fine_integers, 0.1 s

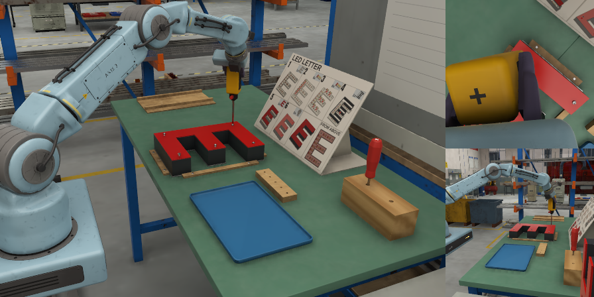R 720 434 239, 38 46 -80, 76 -65 -1, 41. Base. Camera 127 -834 622, 35 84 -42, 92 -38 1
72011,43423,23872,-25002,-11459,-8236,4129,0,0,0

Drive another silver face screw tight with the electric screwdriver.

71899,43413,24324,-24992,-11444,-8227,3185,3,4,0
